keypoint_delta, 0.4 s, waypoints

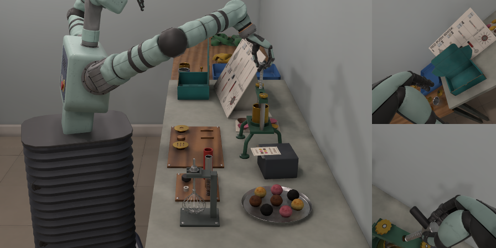R 263 519 1770, 0 100 -1, 95 0 -30, 15, tips 12 26 104, 17 53 105, 3 54 105. L -250 437 2392, 0 100 0, -96 0 -28, 81, tips 13 10 103, 18 -89 104, 3 -90 105. Base. Camera 827, 0 39 92, 100 1 0

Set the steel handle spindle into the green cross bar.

R502506500514499496487500506t501511497i500494498m500495498 L499499499500501500500501500 B500500500
